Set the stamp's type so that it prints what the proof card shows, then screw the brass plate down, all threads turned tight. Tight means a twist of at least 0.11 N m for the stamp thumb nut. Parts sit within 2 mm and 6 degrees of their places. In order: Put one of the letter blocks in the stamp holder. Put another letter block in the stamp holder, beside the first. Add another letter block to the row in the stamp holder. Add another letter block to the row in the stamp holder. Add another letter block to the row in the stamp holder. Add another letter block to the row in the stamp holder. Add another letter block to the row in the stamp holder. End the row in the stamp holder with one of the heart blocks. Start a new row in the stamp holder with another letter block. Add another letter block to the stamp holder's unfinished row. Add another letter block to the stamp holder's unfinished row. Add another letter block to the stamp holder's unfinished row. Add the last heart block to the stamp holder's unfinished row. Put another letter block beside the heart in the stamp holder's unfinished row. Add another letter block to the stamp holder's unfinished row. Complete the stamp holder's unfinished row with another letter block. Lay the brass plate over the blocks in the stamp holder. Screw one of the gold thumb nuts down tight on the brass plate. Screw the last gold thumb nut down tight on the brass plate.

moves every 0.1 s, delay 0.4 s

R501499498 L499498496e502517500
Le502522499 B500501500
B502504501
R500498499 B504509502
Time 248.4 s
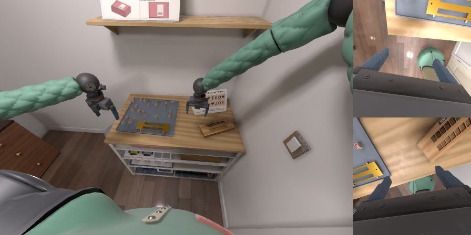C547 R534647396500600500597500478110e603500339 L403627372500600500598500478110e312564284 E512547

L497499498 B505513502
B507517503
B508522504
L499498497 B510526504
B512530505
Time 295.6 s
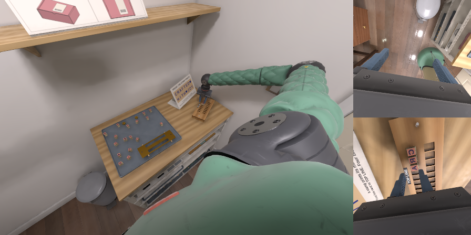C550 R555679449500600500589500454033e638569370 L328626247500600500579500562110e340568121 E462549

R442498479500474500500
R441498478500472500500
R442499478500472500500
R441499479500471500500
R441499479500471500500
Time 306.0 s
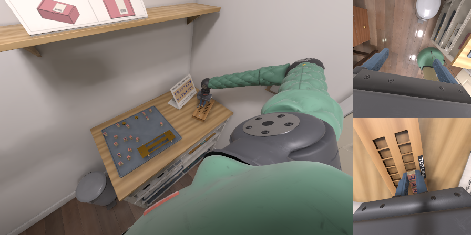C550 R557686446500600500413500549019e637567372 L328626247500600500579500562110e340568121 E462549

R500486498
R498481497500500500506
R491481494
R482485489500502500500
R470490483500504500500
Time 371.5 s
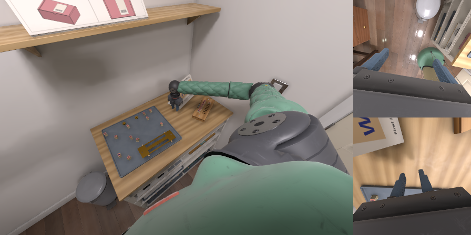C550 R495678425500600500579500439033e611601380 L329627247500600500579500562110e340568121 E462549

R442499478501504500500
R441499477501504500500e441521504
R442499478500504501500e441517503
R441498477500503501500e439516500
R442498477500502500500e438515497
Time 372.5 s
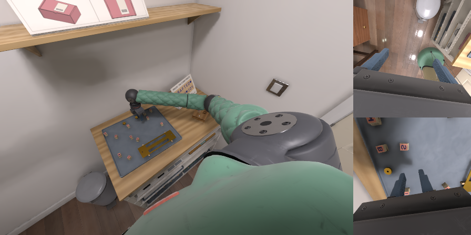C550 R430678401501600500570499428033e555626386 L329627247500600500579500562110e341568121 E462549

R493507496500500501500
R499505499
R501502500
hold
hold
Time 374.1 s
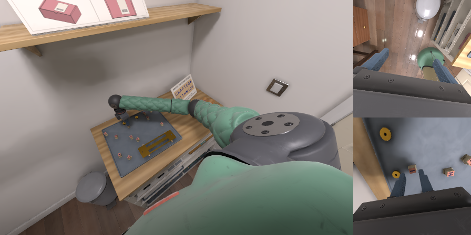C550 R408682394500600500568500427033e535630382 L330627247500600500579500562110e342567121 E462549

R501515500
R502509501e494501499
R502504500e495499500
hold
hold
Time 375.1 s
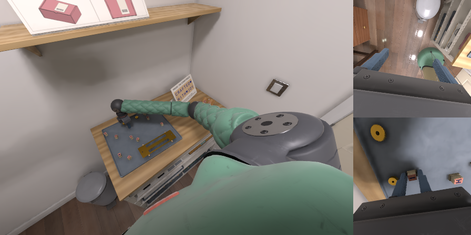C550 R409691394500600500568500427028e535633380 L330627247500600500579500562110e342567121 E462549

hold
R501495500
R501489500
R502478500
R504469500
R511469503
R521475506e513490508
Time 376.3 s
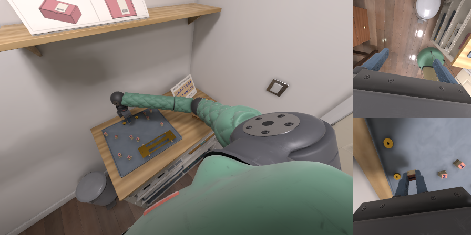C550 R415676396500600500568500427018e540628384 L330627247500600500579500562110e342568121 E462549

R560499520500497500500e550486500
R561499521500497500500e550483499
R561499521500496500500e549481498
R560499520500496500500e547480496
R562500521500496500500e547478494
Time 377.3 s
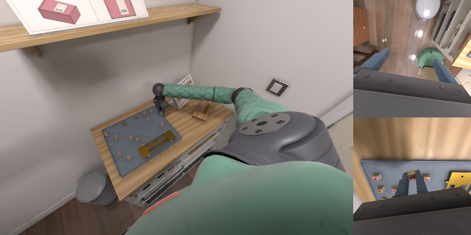C550 R476676417500600500577500436018e595611384 L329627247500600500579500562110e341568120 E462549

R560499520500496500500
R561499521500496500500
R560499520500496500500
R560499520500496500500
R558498519500497500500
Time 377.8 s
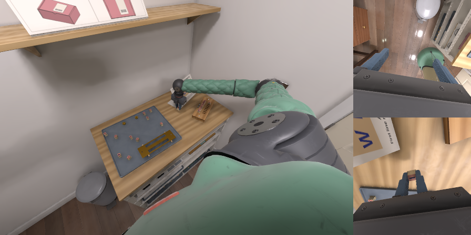C550 R508676428500600500581500442018e619595378 L329627247500600500579500562110e340568121 E462549

R560498520500497500500
R559499519500497500500
R557498519
R554499518501498499500
R544501514
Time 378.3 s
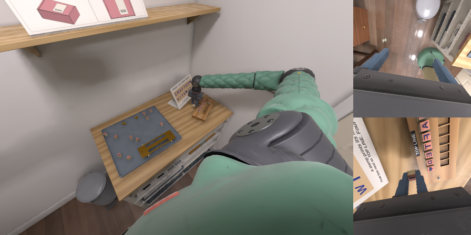C550 R541676439500600500585500448018e635577371 L328627247500600500579500562110e340568121 E462549

R532503510500499500500
R519504506
R510506502
R503504499
R500501499
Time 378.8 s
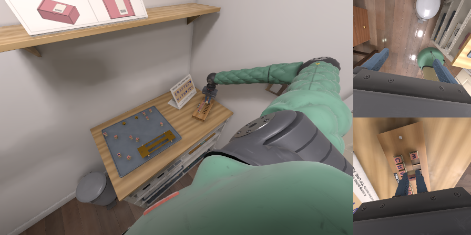C550 R568677449500600500587500451018e643563366 L328627247500600500579500562110e340568121 E462549

hold
hold
R500498499
hold
hold
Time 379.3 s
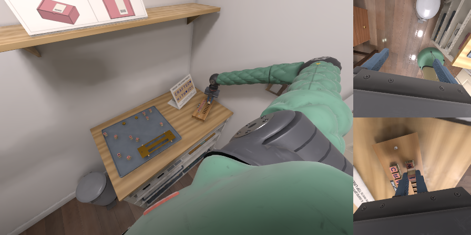C550 R572680450500600500587500451018e644563365 L328627247500600500579500562110e340568121 E462549

hold
R499498498
R498498497
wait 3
R500501500
R500504500
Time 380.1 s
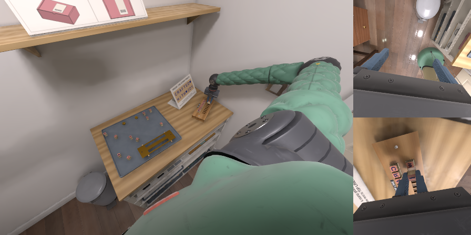C550 R572680450500600500587500451018e643563365 L328627247500600500579500562110e340568121 E462549

R500507499
R501507499
R501506499
R500505499
R500504498
R500503498
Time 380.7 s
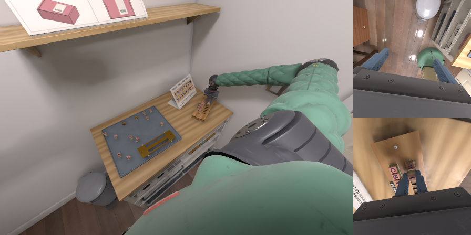C550 R572683450500600500587500451018e643565366 L328627247500600500579500562110e340568121 E462549

R500503499
R500503499
hold
hold
hold
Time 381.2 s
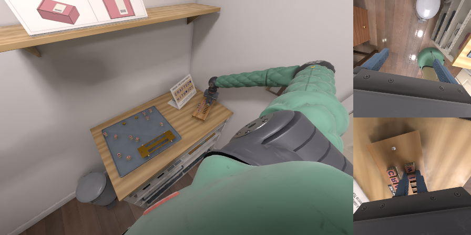C550 R572686450500600500587500451018e642567366 L328627247500600500579500562110e340568121 E462549

R500499499500500500510
R500499499500500500509
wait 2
R500497499
R500494498
R500489498
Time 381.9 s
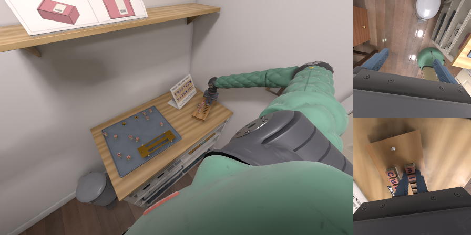C550 R572687450500600500587500451027e642568366 L328627247500600500579500562110e340568121 E462549

R499483498
R494480495500499500506
R487481491500497500500
R477487485500495500500
R464493477500492500500
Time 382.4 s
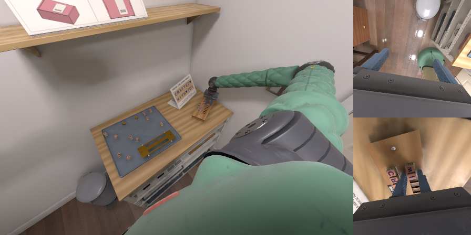C550 R572685450500600500587500451027e642567366 L328627247500600500579500562110e340568121 E462549

R455497471500489500500
R449498468500485500500e488518509
R446499465500481500500e485524510
R444498465500478500500e483529510
R446499464500476500500e481532510
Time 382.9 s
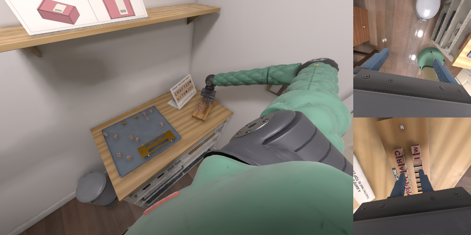C550 R561678444500600500591500458033e643565366 L328627247500600500579500562110e340568121 E462549

R444498464500474501500e477532512
R446499466500474500500
R446499465500474500500
R445499465500474500500
R445499465500473500500
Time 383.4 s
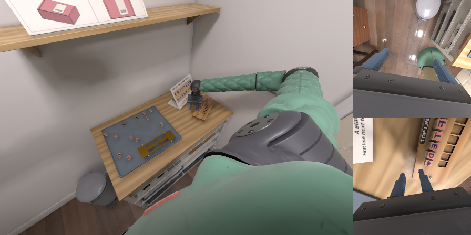C550 R532678426500600500600500494033e636577370 L328627247500600500579500562110e340568121 E462549

R445499465500473500500
R447499465499474500500e458532514
R445498465499474501500e454530514
R446498466500474501500e451530512
R447499466500474500500e449529511
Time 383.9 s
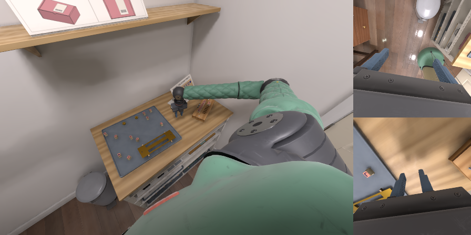C550 R502678407500600500590500543033e621594377 L328627247500600500579500562110e340568121 E462549

R446500465500474500500e445527511
R447499467500476500500
R446499465500478500500
R449499467500482501500
R450499467500485501500
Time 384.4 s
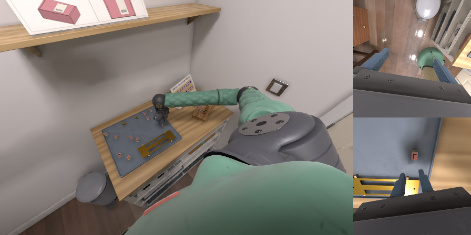C550 R472678389500600500559500581033e598610383 L329627247500600500579500562110e341568121 E462549

R456500471500488500500
R466502478500492500500
R478505485500495501500e471507499
R489508492
R496506497
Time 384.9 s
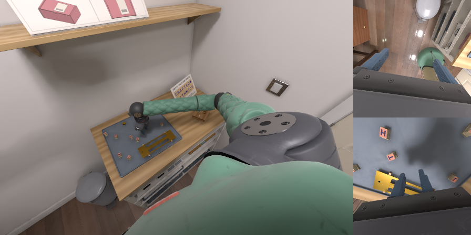C550 R443678371500600500524500597033e569622386 L329627247500600500579500562110e341567121 E462549

R500504499
R501501500500500500500
hold
hold
hold
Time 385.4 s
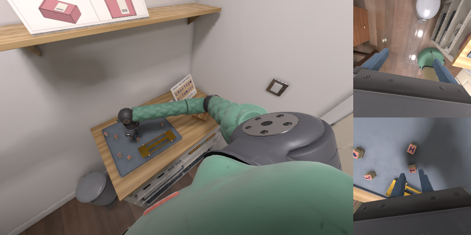C550 R432681364500600500516500599033e557625386 L329627247500600500579500562110e341567121 E462549

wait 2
R502499500
R503499501
R503499501
hold
R502499500
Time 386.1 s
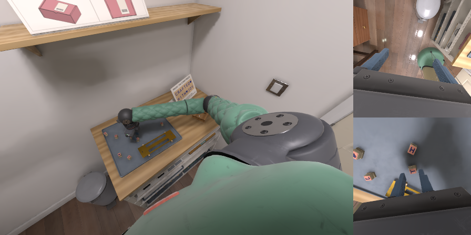C550 R432682364500600500516500599033e556626386 L329627247500600500579500562110e341567121 E462549

hold
hold
R501502500
R501507499
R501512499
R502516500500500500495
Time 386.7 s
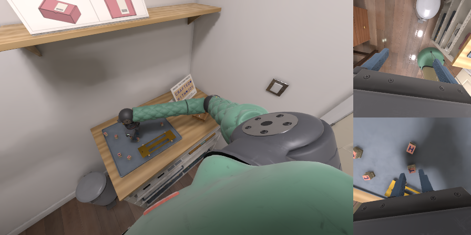C550 R433682364500600500516500599033e557625386 L329627247500600500579500562110e341567121 E462549

R502515500
R501511499
R501505500
R501501500
hold
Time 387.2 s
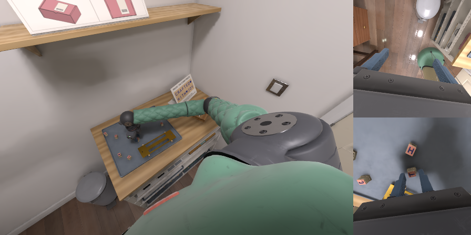C550 R433688364500600500516500599031e557627385 L329627247500600500579500562110e341567121 E462549

R501499500500500500481
hold
hold
hold
hold
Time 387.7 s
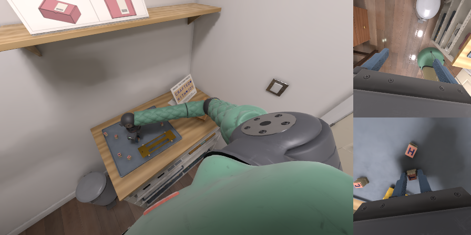C550 R432691364500600500516500599019e557629384 L329627247500600500579500562110e341567121 E462549

hold
R501495500
R501489500
R502478500
R504469501
R511469505500502500500
R519476510500504500500
R531485517500506500500
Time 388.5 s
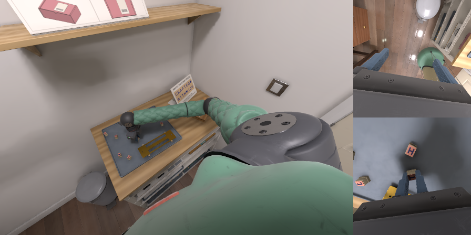C550 R433688364500600500516500599018e557628384 L329627247500600500579500562110e341567121 E462549

R542494524500509500500e539484503
R550498529500514500500
R552499530499517500500
R555499532500521500500
R554499532500523500500
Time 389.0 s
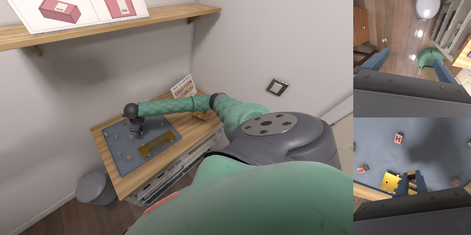C550 R443676370500600500523500597018e566622387 L329627247500600500579500562110e341567121 E462549

R554499531500524500500
R555499532500526500500
R555499532500526500500e543472491
R554499531500526500500
R554499532500526500500
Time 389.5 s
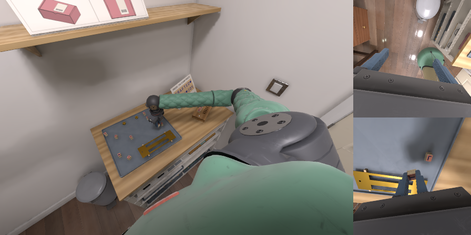C550 R471676387500600500557500582018e594612384 L329627247500600500579500562110e341568121 E462549

R555500532500526500500
R554499532501526500500
R554499531500526500500
R555499532500526500500
R555499532500526500500
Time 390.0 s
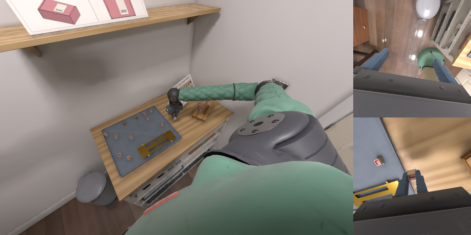C550 R500676404500600500589500545018e619596378 L328627247500600500579500562110e340568121 E462549

R554498531500526500500
R555498532501525500500
R553499531501522500500
R553499530500520500500
R553499530500518500500
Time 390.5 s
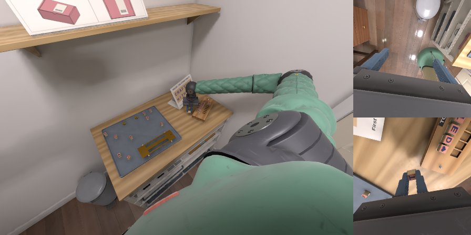C550 R529676422500600500600500497018e635579371 L328627247500600500579500562110e340568121 E462549

R548499528500514499500
R541501523500510499500
R530503516501506500500
R518505509501503500500
R508505504
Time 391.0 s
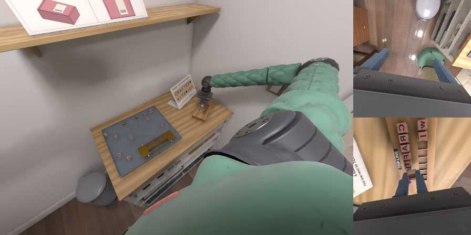C550 R558676439500600500591500459018e643564366 L328627247500600500579500562110e340568121 E462549

R503504500
R501501499
hold
hold
hold
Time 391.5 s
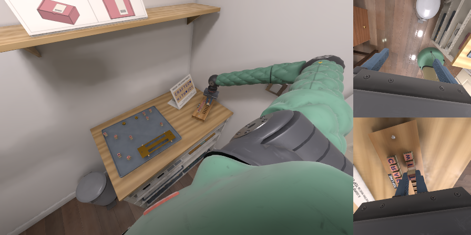C550 R569679446500600500587500451018e644561365 L328627247500600500579500562110e340568121 E462549

hold
R499498498
R498498498
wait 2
R500501499
R500505499
R500507498
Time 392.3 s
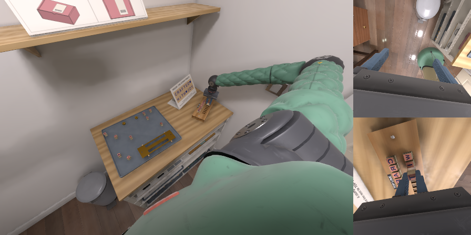C550 R569680445500600500587500452018e644562365 L328627247500600500579500562110e340568121 E462549

R500508498
R500506499
R500505499
R500503499
R500503499
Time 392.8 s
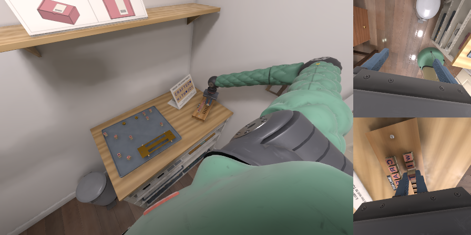C550 R569682445500600500587500452018e644563365 L328627247500600500579500562110e340568121 E462549

R500504499
R500504499
hold
hold
hold
